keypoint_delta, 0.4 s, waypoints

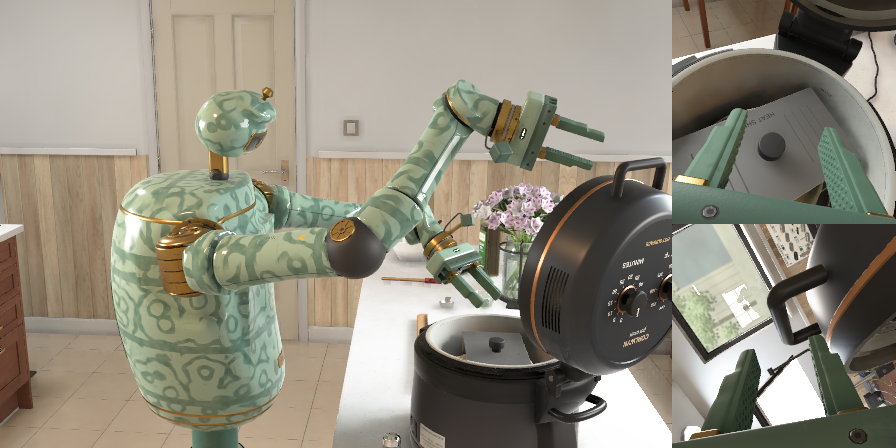R 395 157 1168, 94 28 -19, -22 93 28, 38. L 295 480 1412, 59 57 -57, -69 0 -72, 55. Base. Camera 792, 0 23 97, 100 0 0

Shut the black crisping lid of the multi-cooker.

R506508501499495500502496501 L493469505499500500499500500 B500500500
